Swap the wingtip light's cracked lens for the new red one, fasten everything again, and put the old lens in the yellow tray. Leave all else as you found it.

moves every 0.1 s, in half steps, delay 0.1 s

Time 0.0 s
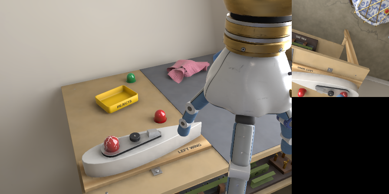C532 R525560303500600500402500481142t500418647i571541647m429541647e486493232

hold
B502497501
B506490504
B512480508
B518470511
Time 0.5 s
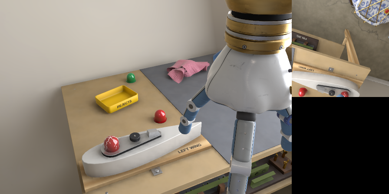C532 R528560306500600500402500480142t500418647i571541647m429541647e489493235

B523461515
B528453518
B532448520
B535444521
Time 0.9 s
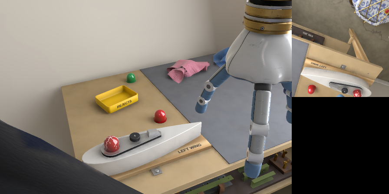C532 R539560323500600500403500475142t500418647i571541647m429541647e504493250

B536442522
B536441523
B535443522
B533446521
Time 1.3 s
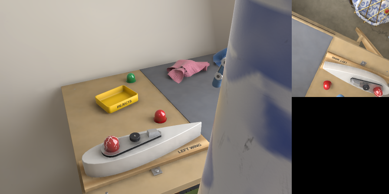C532 R553560347500600500405499469142t500418647i571541647m429541647e522493272

B529452518
B525459516
B519468512
B514476509
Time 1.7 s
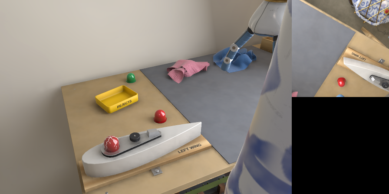C532 R562560364500600500407499464142t500418647i571541647m429541647e535493288

B508486505
hold
hold
hold
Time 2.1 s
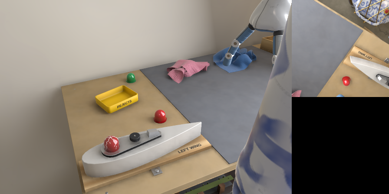C532 R563560367500600500407500463142t500418647i571541647m429541647e537493291

hold
hold
hold
R487502499500522500500t500505500i496498500m504498500
R472506497500546500500t500510500i491495500m509495500
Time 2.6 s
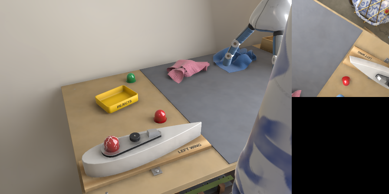C532 R563560367500600500406500465142t500418647i571541647m429541647e537493290

R453510496500574500500t500512500i490494500m510494500
R439514496500598500500t500510500i491495500m509495500
R432516496500610500500t500507500i491495500m509495500
R430516495501614502500t500505500i491495500m509495500
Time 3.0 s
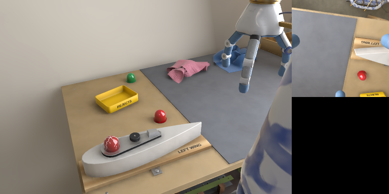C532 R553562366500600500402500522120t500432647i559534647m441534647e539493286

R430516495501616502500t500505500i491495500m509495500
R428516495501616502500t500506500i491495500m509495500
R428516495501616502500t500507500i491494500m509494500
R430516495501614502500t500508500i491494500m509494500
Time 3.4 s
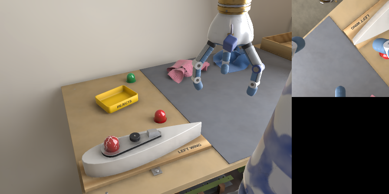C532 R538566365500600500450500587099t500439647i548528647m452528647e538493285

R430516495501616502500t500508500i490494500m510494500
R430516495501616502500t500508500i490494500m510494500
R430516495501614502500t500508500i489494500m511494500
R430516495501616502500t500508500i489494500m511494500
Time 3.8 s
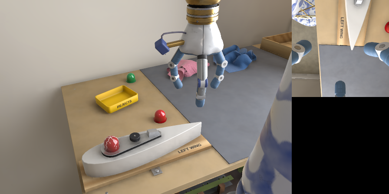C532 R523569364501600500530500595075t500449647i537521647m463521647e535493285

R430516495501616502500t500511500i489494500m511494500
R431516497501616502500t500512499i489494499m511494499
R430516495501616502500t500512499i495497499m505497499
R430516495501616502500t500513500i496497500m504498500
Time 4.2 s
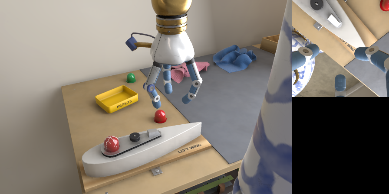C532 R509573363501600500591499541047t500462647i525514647m475514647e531493288

R430516495501614502500t500512500i498499500m502499500
R431518497501612502500t500506498i489494496m511494496
R438534494501604502500t500501500i499500500m501499500
R449550496501586502500t500504499i496498498m504498498
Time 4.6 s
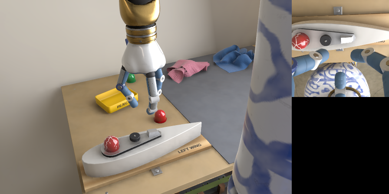C532 R494577362501600500593499462030t500474646i518511645m482511645e527493292

R468554498501554502500t500514496i487493494m512493494
R487546499500524500500t500502501i503502501m497502501
R498526499t500497502
Ri510505504
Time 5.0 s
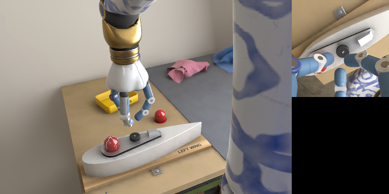C532 R488587362501600500575499434020t500480645i514509644m485509644e524493296

R500500500501500502500
Rt500499500
hold
R502502499500502500500
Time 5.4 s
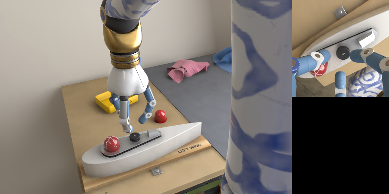C532 R488587361500600500575500434033t500475647i521512646m479512646e524493296

R503518495500508500500
R506534490500514500500
R504540493500512500500
R503538495500508500500t500503500i498499500m502499500
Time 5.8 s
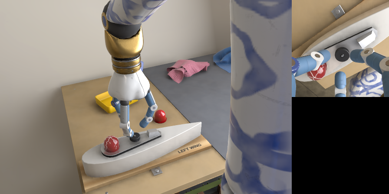C532 R489592360500600500571500429034t500475647i522512646m478512646e523493297

R501528498t500505500i496498500m504498500
R501518498t500505500
R500508500t500505500i496498500m504498500
Rt500505500i499500500m504498500
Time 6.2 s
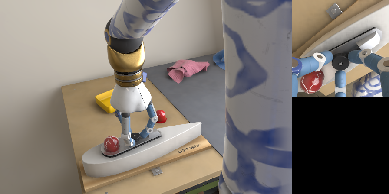C532 R489597360500600500569500428025t500479647i517510646m482511646e522494298

Rt500500499i502501501
Rt500499499m504497500
R502502499t500506498i495496498m505497498
Rt500515494i485491492m514491492
Rt500522489i476486485m523487484
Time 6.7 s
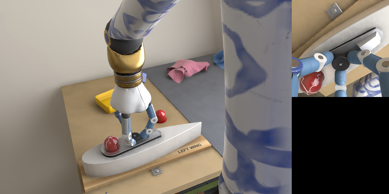C532 R489597360500600500569500428021t500481647i517510646m484509647e522494298

Rt500523488i475485484m525486483
R500500500500496500500
R500500500500474500500
R500500500500446500500i477485484
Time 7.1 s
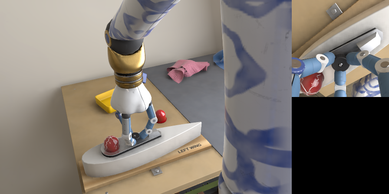C532 R489598360500600500571500430019t500483646i515510645m485508646e522494298

R500500500500414500500t500521489
R500500500500392500500
R500500500500380500500
R500500500500378500500
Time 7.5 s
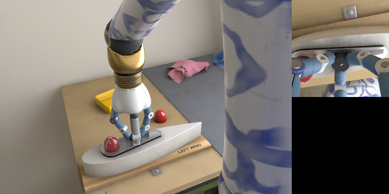C532 R489598360500600500599500487019t500483646i515510645m485509646e523494298

R500500500500378500500
R500500500500378500500
R500500500500378500500
R500500500500378500500
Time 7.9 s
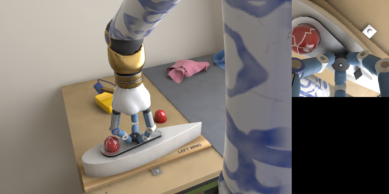C532 R489598360500600500573500568019t500483646i515510645m485509646e523494298

R500500500500380500500
R500500500500380500500
R498500501500378500500
R498500501499378498500
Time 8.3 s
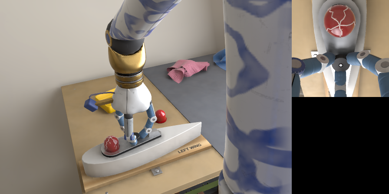C532 R490597360500600500495500600019t500483646i515510645m485509646e523494298

R498500501499378498500
R500500500500378500500
R499500498500378500500
R499500498500380500500
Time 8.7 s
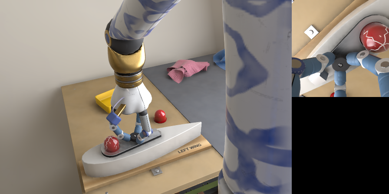C532 R490597360500600500420500560019t500483646i515510645m485509646e523494298

R499500498500378500500
R499500498500378500500
R499500498500378500500i477484484m525487482
R499500498499378498500
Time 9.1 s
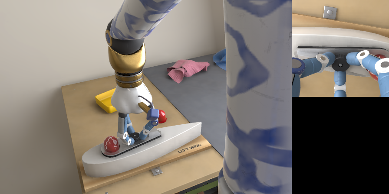C532 R489597360500600500403500478019t500483646i515510645m485508646e523494298

R499500498499378498500
R499500498500380500500
R501500498500380500500
R501500498500382500500
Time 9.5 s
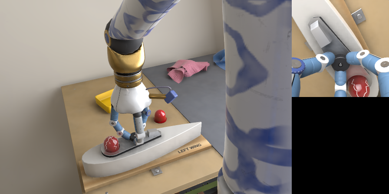C532 R489597360500600500454500411019t500483646i516509645m486509645e523494299

R501500498500396500500
R502500499500418500500
R502500499500452500500
hold
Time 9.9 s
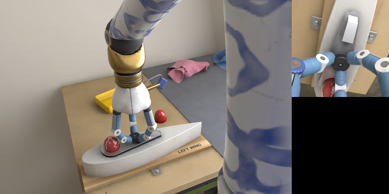C532 R489597360500600500521500402019t500483646i516509645m486509645e523494298

hold
hold
R500496500t500511495i487492493m513493493
R500494500500502500500t500501500i499500500m501500500
R500492500500512500500t500499500i501500500m499500500
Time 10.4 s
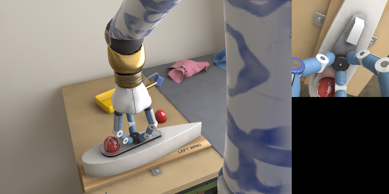C532 R489597360500600500524500403019t500482646i516509646m485509646e523494298

R500490500500530500500t500498500i501500500m499500500
R500492500500564500500t500498499i501501499m499500499
R500494500500596500500t500498499i501501499m498501499
R500498500500614500500t500497499i502502499m497502499
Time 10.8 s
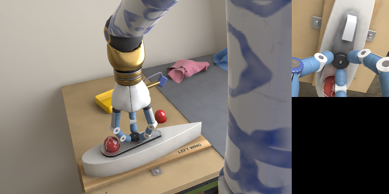C532 R489596360500600500491500400024t500479646i518510646m484510646e524494298

R500500500500618500500t500497500i502501500
R500500500500620500500m497501501
R500500500500620500500i501501501
R500500500501620502500i501501501
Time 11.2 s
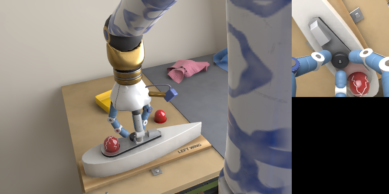C532 R489596360501600500419501441030t500476646i520511645m481512646e523494298

R500500500501622502500m499500501
R500498500498622501500
R500498500498620501500
R500500500500620500500
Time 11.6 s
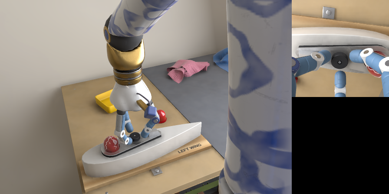C532 R489595360500600500403500524032t500476646i521512646m479512647e523494298

R502500499500622500500
R500500500500622500500
R500500500500620500500
R500500500501622502500
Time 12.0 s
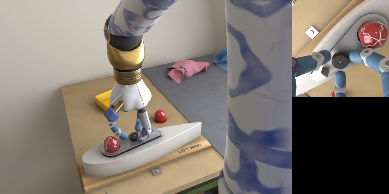C532 R489596360501600500456500590032t500476646i521512646m479512647e523494298

R500500500501620502500
R500500500500620500500
R500500500500620500500
R500500500500620500500
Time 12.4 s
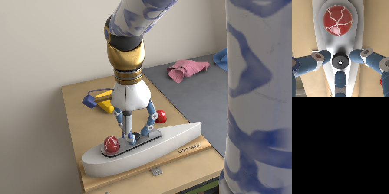C532 R489596360500600500540500591032t500476646i521512646m479512647e523494298

R500500500500622500500
R500500500500622500500
R500498500500622500500
R502498499500620500500
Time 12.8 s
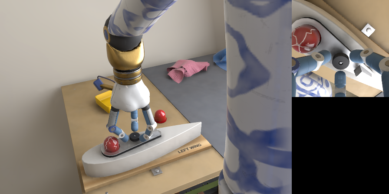C532 R489596360500600500596500528032t500476646i521512646m479512647e523494298

R500500500500618500500
R500504500500608500500
R500506500502594499500t500502500i498499500m503498499
R500508500502568499500t500504500i496498500m505497499
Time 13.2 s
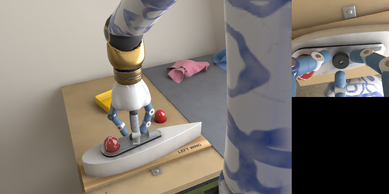C532 R489596360500600500586500449032t500476646i521512646m479512647e523494298

R500510500500542500500m505497500
R500506500500520500500t500504500i496498500m504498500
R500502500500502500500t500504500i501500500m504498500
R500500500500472500500t500504500m500501500
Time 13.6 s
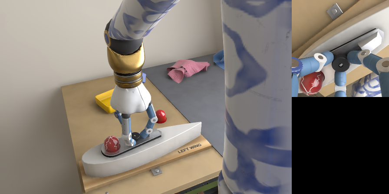C532 R489597360500600500569500428023t500480646i518510647m483509647e523494298

R500500500500444500500t500502499i495497498m505498498
R500500500500412500500t500507496i488493495m511494494
R502500499500388500500t500511494i484490492m516491491
R500500500500378500500t500512494i484490491m517490490
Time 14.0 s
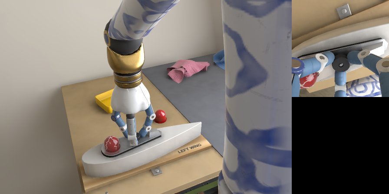C532 R489597360500600500595500468021t500482646i516510646m484509646e523494298

R500500500500378500500t500512494i484490491m518491490
R500500500500378500500
R500498500500376500500
R500498500500376500500
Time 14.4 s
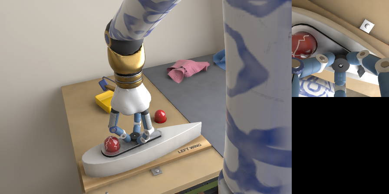C532 R489598360500600500585500553019t500482645i516509646m485509646e523494298

R498500501500376500500
R498500501500376500500
R498498501499376498500
R498498501499376498500
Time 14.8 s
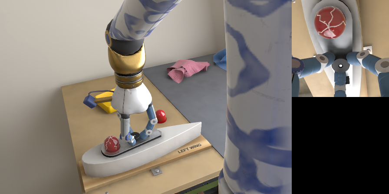C532 R489598360500600500512500599019t500482645i516509646m484508646e523494298

R498500501500376500500
R500498500500374500500
R500498500500376500500
R498500501499376498500
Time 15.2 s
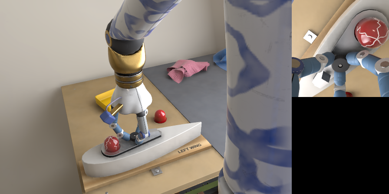C532 R489597360500600500430500572019t500482646i515509646m484508646e523494298

R498498499499376498500
R498498499500376500500
R499498498500376500500
R500498500500376500500
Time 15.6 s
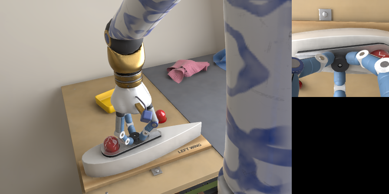C532 R489597360500600500400500491019t500482646i515509646m484508646e523494298

R500498500500376500500
R500498500500376500500
R500498500500378500500
R500498500502394499500
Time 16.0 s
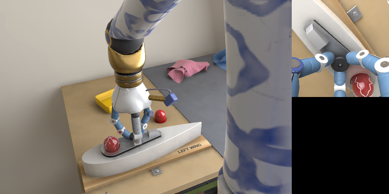C532 R489597360500600500445500417019t500482646i516509646m485508646e523494299

R500500500502418499500
R500500500500452500500
R500498500500482500500
hold
